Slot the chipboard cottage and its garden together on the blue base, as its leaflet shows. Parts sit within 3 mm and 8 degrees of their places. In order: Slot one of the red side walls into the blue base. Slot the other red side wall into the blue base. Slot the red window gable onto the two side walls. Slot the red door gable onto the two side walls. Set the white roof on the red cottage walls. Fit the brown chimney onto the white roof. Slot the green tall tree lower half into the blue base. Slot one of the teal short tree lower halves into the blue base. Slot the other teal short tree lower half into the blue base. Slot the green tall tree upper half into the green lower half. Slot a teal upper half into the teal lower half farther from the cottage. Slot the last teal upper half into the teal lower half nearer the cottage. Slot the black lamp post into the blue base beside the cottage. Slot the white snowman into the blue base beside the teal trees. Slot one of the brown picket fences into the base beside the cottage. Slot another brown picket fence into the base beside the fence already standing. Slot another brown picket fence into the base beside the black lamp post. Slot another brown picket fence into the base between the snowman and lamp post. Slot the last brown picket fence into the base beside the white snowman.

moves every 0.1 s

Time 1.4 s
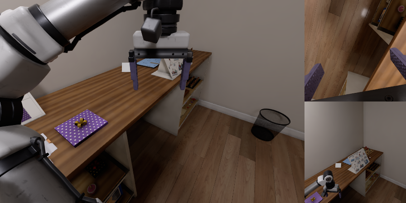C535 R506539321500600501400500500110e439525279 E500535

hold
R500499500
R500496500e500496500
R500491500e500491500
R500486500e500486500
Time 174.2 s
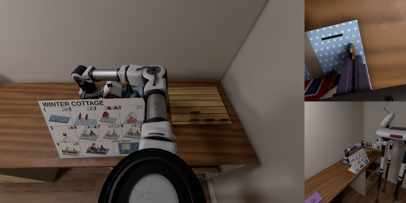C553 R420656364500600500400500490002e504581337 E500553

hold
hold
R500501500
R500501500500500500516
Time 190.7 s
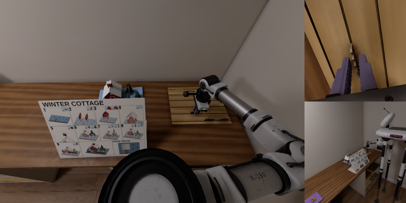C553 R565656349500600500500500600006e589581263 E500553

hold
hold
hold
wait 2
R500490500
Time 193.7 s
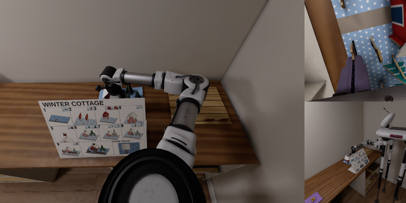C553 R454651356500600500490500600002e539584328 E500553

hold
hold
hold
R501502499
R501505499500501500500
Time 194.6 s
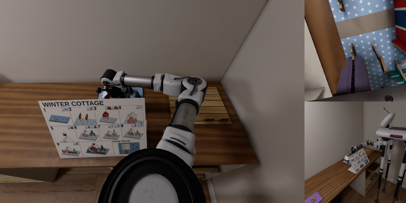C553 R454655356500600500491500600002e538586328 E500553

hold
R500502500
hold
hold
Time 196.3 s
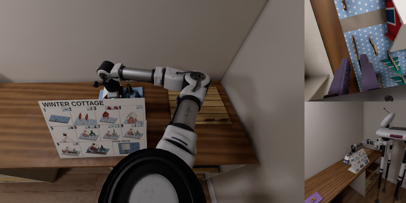C553 R455641356500600501491499600018e540579328 E500553

R536476495500501500500e533490483
R549489493e542495475
R555496492e545500469
R558501491499501500500
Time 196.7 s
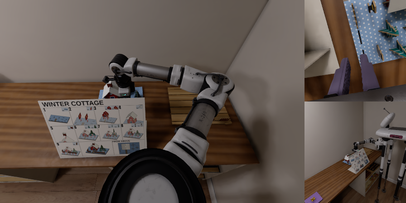C553 R473635354500600501492499600018e555576318 E500553

R558505491
R558506492500501499500
R558505492500501499500
R558505491500502500500
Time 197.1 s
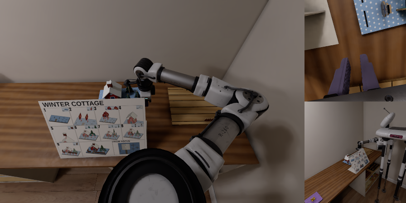C553 R497637350500600501493499600018e573577301 E500553

R558505491
R557506492e526502454
R557505492499501499500e523503454
R558505492
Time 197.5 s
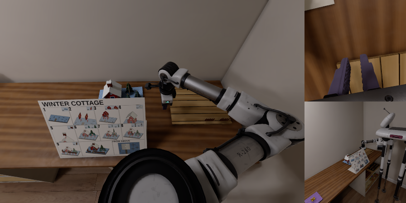C553 R521638346500600500495500600018e584577282 E500553

R558505492500502500500
R558506491
R558505491
R558505492500501499500
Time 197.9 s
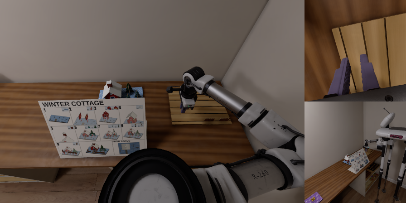C553 R545641342500600500497500600018e589577264 E500553

R557506492e504502470
R557506492499501500500e503503473
R555507492499501500500e502503476
R550508493500501500500
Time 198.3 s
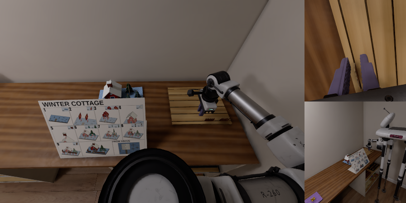C553 R569643338500600500498500600018e591578252 E500553

R542509494
R530510495500501499500
R518510497
R509507499
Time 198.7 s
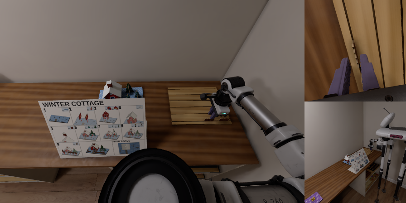C553 R582648336500600500499500600018e591579247 E500553

hold
hold
hold
hold
R499506500
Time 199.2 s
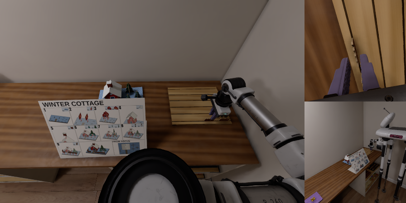C553 R583648336501600500499500600018e591579247 E500553

R499512500
R499517501
R500517501
R500513500
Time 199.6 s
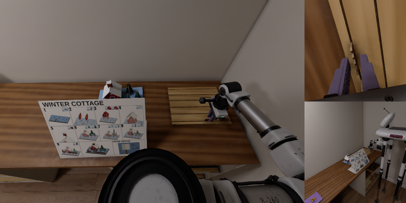C553 R583655336500600500500500600018e591582248 E500553

R500508499
R500503500
hold
R500500501500500501482
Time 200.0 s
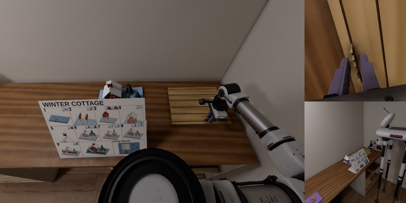C553 R583656336500600500500500600018e590583248 E500553

hold
R500500500500500500500
hold
hold
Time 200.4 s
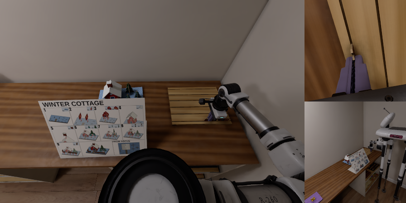C553 R583656336500600500500500600002e590583248 E500553

hold
hold
hold
R500490500
R497480501
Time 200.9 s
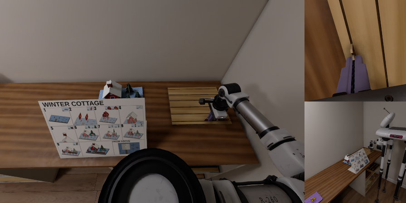C553 R583655336500600500499500600002e590583248 E500553

R484476503
R468478505500499500500e500494509
R455483508
R449489509500499500500
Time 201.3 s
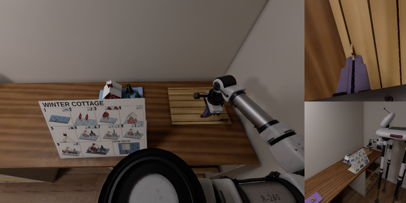C553 R571647338500600500499500600002e591580251 E500553

R447493509500499500500
R446495509
R446496509500499501500
R446496510500498501500
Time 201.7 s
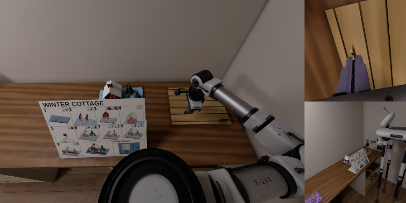C553 R549644342500600500497500600002e589579263 E500553

R446496510e491502537
R446496509500499500500e489505538
R446496509500499500500
R446496509
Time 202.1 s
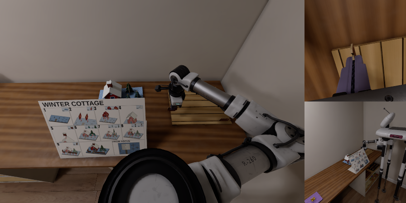C553 R527642347500600500495500600002e585579279 E500553

R445496510500499500500
R446496510
R446496510500498501500
R446496509
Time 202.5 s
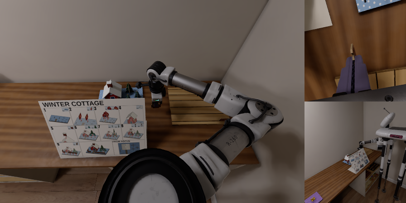C553 R504640351500600500494500600002e575579297 E500553

R446496509e467502541
R446497510501499500500e465503539
R447500509e462503537
R450503509500499500500e462504533
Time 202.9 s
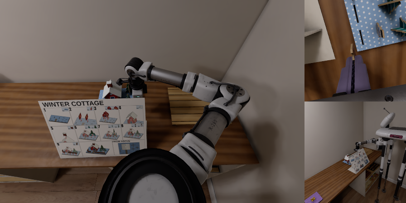C553 R481639355500600500492500600002e561579313 E500553

R458510507500499500500
R468515506
R482518503
R493516501
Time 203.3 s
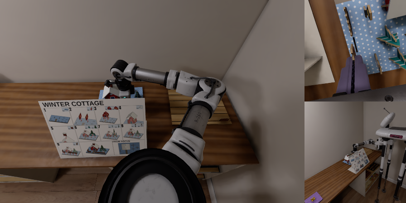C553 R468645357501600500491500600002e550583322 E500553

R499511500
hold
hold
hold
R500506501500499500500
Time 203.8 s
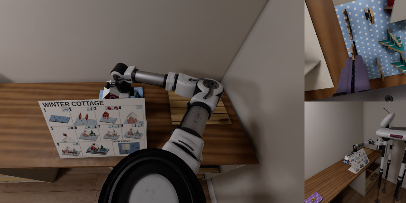C553 R467648358500600500491500600002e549584322 E500553

R499512501
R499516501
R500515500
R500512499
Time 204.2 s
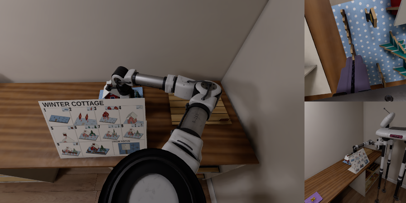C553 R467652358500600500491500600002e549586322 E500553

R500509500
R500507500
R500507500
R500505500
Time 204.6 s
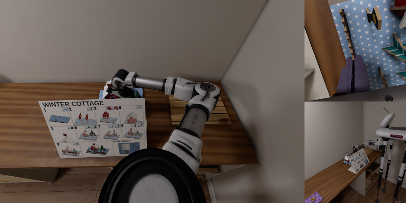C553 R467656358500600500491500600002e549588322 E500553

hold
hold
hold
R500501500500500500516
R500500500
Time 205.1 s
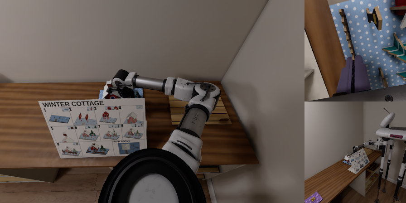C553 R467657358500600500490500600002e549588322 E500553

R500499500
hold
hold
hold
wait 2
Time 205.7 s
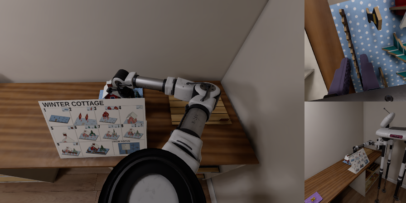C553 R467656358500600500491500600018e549588321 E500553

R500489500
R503478500
R515473498
R530475495
